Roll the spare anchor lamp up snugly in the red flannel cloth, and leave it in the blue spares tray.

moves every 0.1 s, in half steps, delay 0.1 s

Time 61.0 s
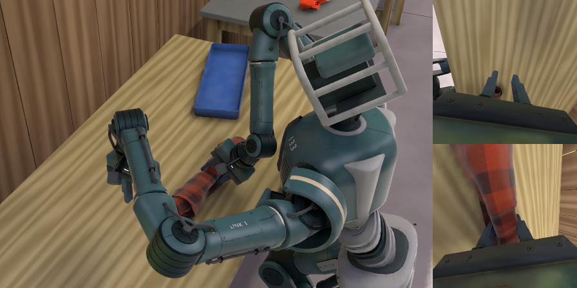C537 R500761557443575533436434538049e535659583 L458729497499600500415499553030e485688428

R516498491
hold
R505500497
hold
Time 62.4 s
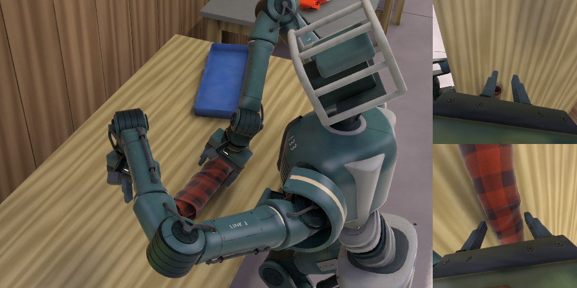C537 R502759556472595516418468548081e538662604 L458729497499600500415499553030e485688428

R491532506488500479500
R495522503
R498508502498500498500
hold
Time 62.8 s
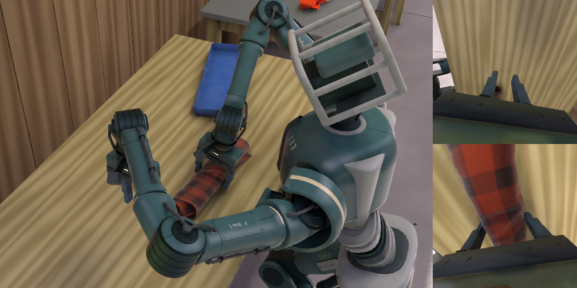C537 R501764557482598511416479550081e536668608 L458729497499600500415499553030e485688428

hold
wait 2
R500498498
hold
hold
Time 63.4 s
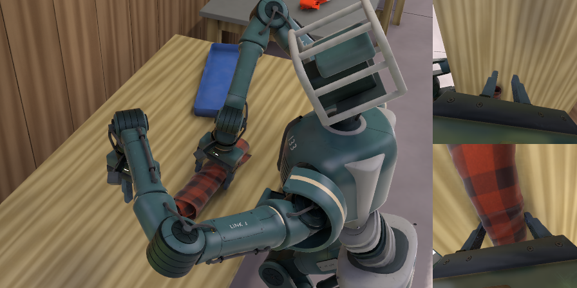C537 R501763557481598511416478550081e536667608 L458729497499600500415499553030e485688428

hold
R500500500500500500460
R500500500500500500460
R500500500500500500460
R500500500500500500460
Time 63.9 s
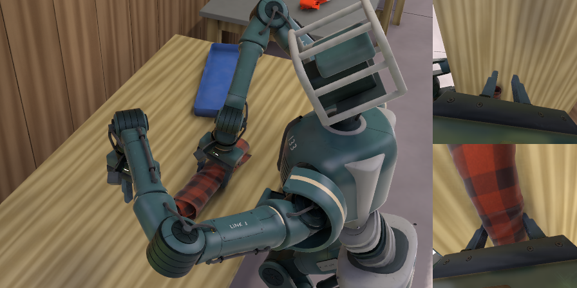C537 R501763557481598511416478550059e536667608 L458729497499600500415499553030e485688428

R500500500500500500490
R500500500500500500490
R500500500500500500490
R500500500500500500490
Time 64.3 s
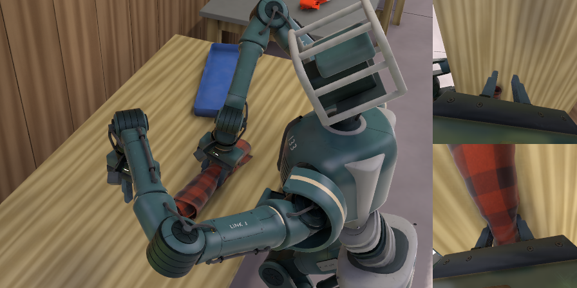C537 R501763557481598511416478550040e536667608 L458729497499600500415499553030e485688428

R500500500500500500490
R500500500500500500490
R500488500500500500490
R500468500
R501440504
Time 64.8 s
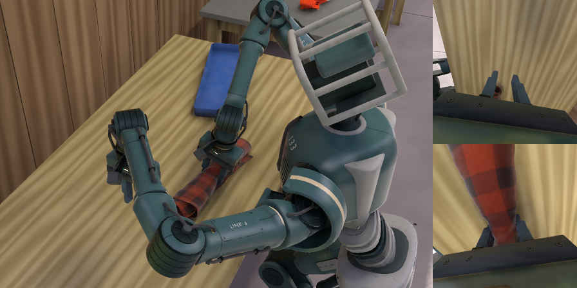C537 R501761557481598511416478550040e537666609 L458729497499600500415499553030e485688428

R502414509
R506406528e560468537
R513414556500496500500e574476556
R520440582500492500500
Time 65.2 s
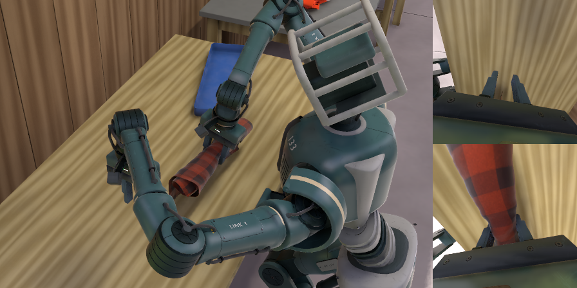C537 R502743563481598511415478549040e549661617 L458729497499600500415499553030e485688428

R524466599500490500500
R526488608502488502500
R526498610502488502500e589538580
R528500612502490502500e593544571
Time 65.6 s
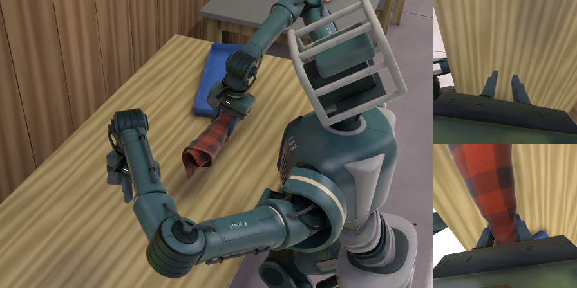C537 R508738585479597509412477541040e568666635 L458729497499600500415499553030e485688428

R526500612502490500500e595552563
R528500610502490500500e595560555
R526500610502490502500e593566546
R526498610502490502500e588574539
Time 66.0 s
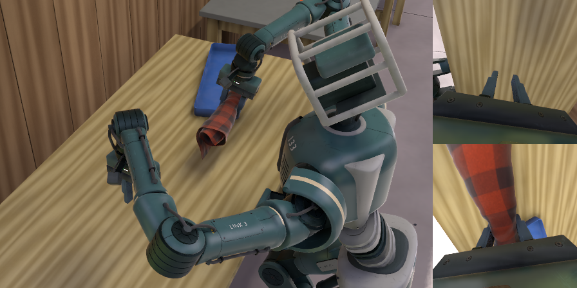C537 R514738608477597508409476535040e588679646 L458729497499600500415499553030e485688428

R526500612502490500500e579586533
R526500612502490500500e571580521
R526500612502490502500e565568510
R528498610502490502500e561556503
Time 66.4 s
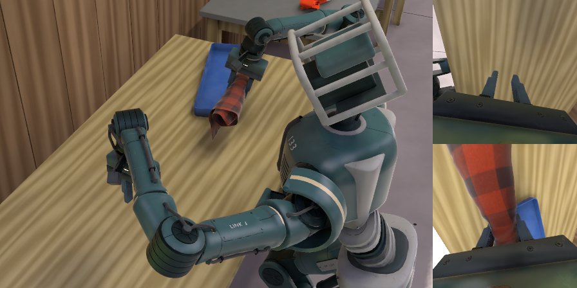C537 R520738634475597506407474527040e604696651 L458729497499600500415499553030e485688428

R528498610502490500500
R526498612502490500500
R524500609502490502500
R526500610502490502500
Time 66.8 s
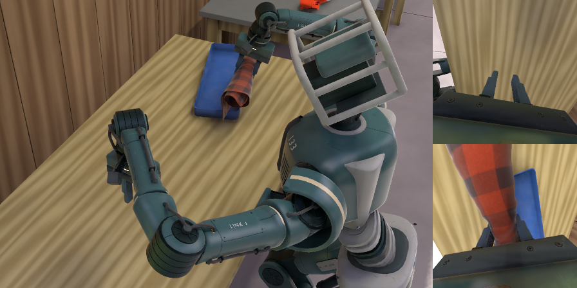C537 R526738658474596505406473520040e613705650 L458729497499600500415499553030e485688428

R526500610502488502500
R513510605502488500500
R494526597502492500500
R475536570502496500500
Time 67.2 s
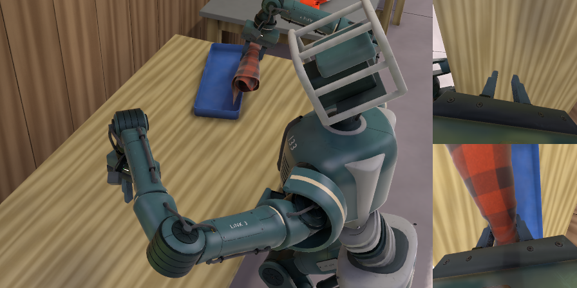C537 R529741677473596503405473514040e613706650 L458729497499600500415499553030e485688428

R466538536502498500500
R469530510
hold
R496502499
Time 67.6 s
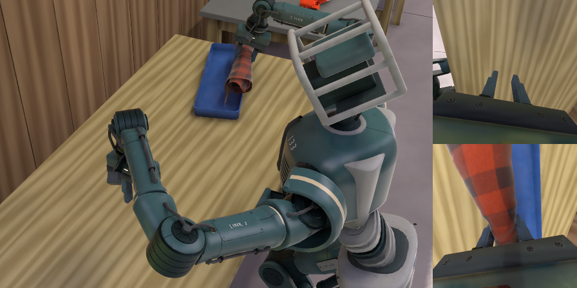C537 R524747682473596504405472513040e608704651 L458729497499600500415499553030e485688428

hold
hold
R487510501
R475522503
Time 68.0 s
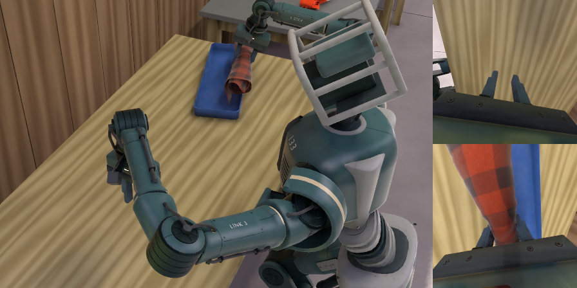C537 R523748682472596504405472513040e608703652 L458729497499600500415499553030e485688428

R460538504
R452546504
R452546506
R458540505
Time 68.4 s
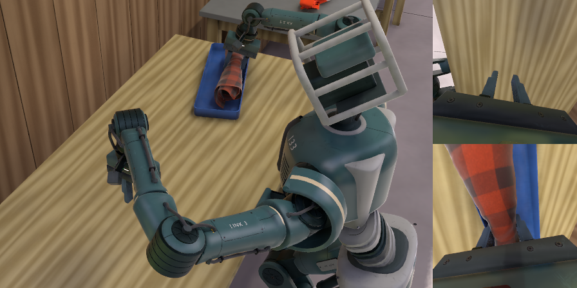C537 R513758683473596504405473513040e599701653 L458729497499600500415499553030e485688428

R469532504
R479522502
R489510502
hold
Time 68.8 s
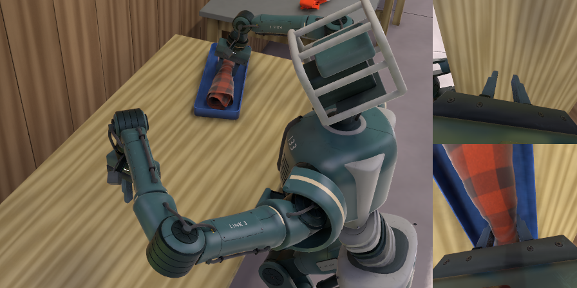C537 R509762684473596504405472513040e593701653 L458729497499600500415499553030e485688428

hold
hold
R500500500500500500520
hold
hold
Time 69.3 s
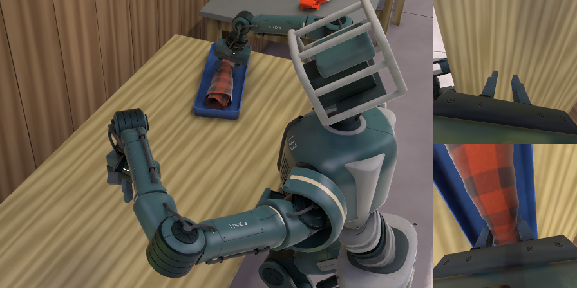C537 R509762684472596504405472513053e593701653 L458729497499600500415499553030e485688428

hold
hold
hold
R504484499
R513458499
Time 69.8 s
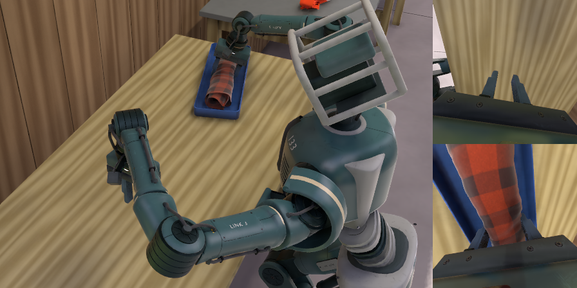C537 R509760684472596504405472513060e594701653 L458729498499600500415499553030e485688428

R525430497
R540414496
R557412493
R571422490
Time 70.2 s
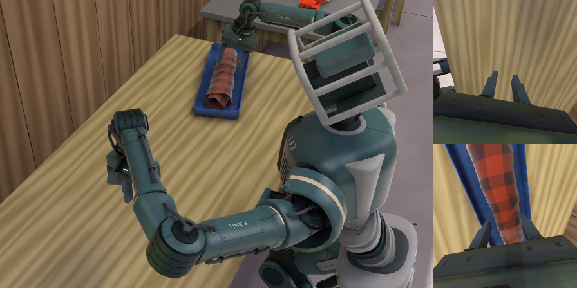C537 R517744683472596504405472513060e602700652 L458729497499600500415499553030e485688428

R575436491
R569450492
R550468494
R525486497
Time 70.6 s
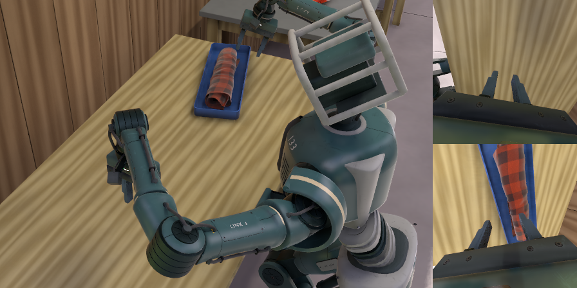C537 R531733681472596504405472513060e612705651 L458729497499600500415499553030e485688428

hold
hold
hold
R500500500
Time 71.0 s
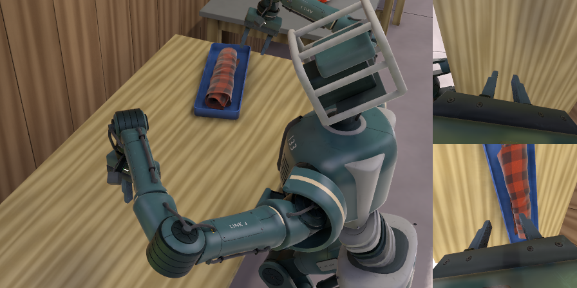C537 R532733681472596504405472513060e612705651 L458729497499600500415499553030e485688428

hold
hold
hold
hold
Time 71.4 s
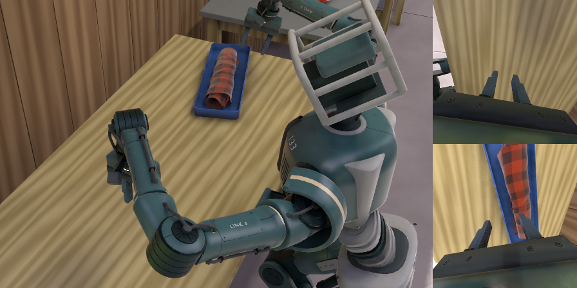C537 R532733681473596504405472513060e612705651 L458729497499600500415499553030e485688428

hold
hold
hold
hold
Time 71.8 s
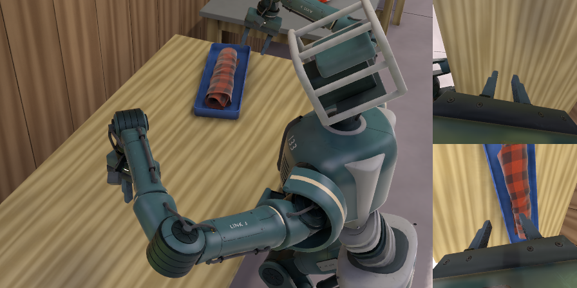C537 R532733681473596504405472513060e612705651 L458729497499600500415499553030e485688428

done
